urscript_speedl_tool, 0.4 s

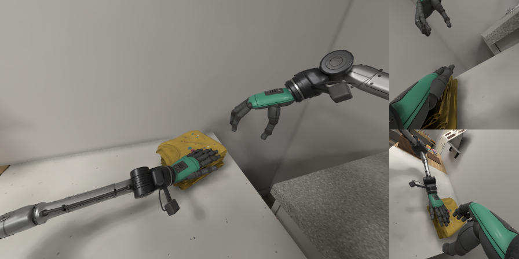R 159 227 357, -17 98 5, -94 -18 27, 70, tips 15 5 125, 21 89 126, 4 89 126, -13 90 122, -27 88 110. L 26 431 358, 42 85 32, -67 53 -52, 29, tips 56 -104 74, 27 -143 97, 4 -154 101, -18 -145 97, -40 -123 85. Base. Head -2 22. Camera 1272, 0 53 85, 100 -1 0

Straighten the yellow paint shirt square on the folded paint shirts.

speedl(in_tool([0.000, 0.000, 0.000, 0.00, 0.00, 0.00]), a=5) # right
rq_move(70) # right
set_thumb([0.000, 0.000, 0.000]) # right
set_index([0.000, 0.000, 0.000]) # right
set_middle([0.000, 0.000, 0.000]) # right
set_ring([0.000, 0.000, 0.000]) # right
set_little([0.000, 0.000, 0.000]) # right
speedl(in_tool([-0.001, 0.004, 0.006, 0.00, 0.00, 0.00]), a=5) # left
rq_move(178) # left
set_thumb([0.000, 0.000, 0.000]) # left
set_index([0.000, 0.000, 0.000]) # left
set_middle([0.000, 0.000, 0.000]) # left
set_ring([0.000, 0.000, 0.000]) # left
set_little([0.000, 0.000, 0.000]) # left
set_base([0.000, 0.000, 0.000])
set_head([0.00, 0.00])
